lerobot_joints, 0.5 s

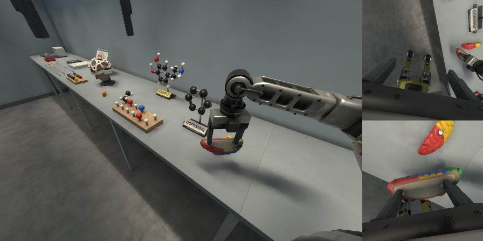R joints 72 68 -67 119 -93 99 69, 375 -287 153, 0 0 -100, -32 -95 0, 87. L joints 152 0 -127 58 -22 103 -135, 403 15 482, 0 0 -100, 0 -100 0, 110. Torso joints 399. Base. Camera 121 -31 486, 75 -29 -60, -36 -93 0
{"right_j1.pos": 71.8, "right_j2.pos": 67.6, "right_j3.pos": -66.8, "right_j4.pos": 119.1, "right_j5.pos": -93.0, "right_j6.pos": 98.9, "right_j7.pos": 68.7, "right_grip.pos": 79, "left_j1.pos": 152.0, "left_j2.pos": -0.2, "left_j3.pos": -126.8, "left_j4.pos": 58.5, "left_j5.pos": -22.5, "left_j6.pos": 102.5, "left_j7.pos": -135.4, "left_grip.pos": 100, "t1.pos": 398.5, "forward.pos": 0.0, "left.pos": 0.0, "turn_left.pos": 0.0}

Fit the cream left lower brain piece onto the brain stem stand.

{"right_j1.pos": 71.4, "right_j2.pos": 68.8, "right_j3.pos": -66.8, "right_j4.pos": 119.8, "right_j5.pos": -92.8, "right_j6.pos": 98.5, "right_j7.pos": 68.0, "right_grip.pos": 70, "left_j1.pos": 151.9, "left_j2.pos": -0.3, "left_j3.pos": -126.9, "left_j4.pos": 58.4, "left_j5.pos": -22.5, "left_j6.pos": 102.5, "left_j7.pos": -135.4, "left_grip.pos": 100, "t1.pos": 398.6, "forward.pos": 0.5, "left.pos": 0.0, "turn_left.pos": -0.2}
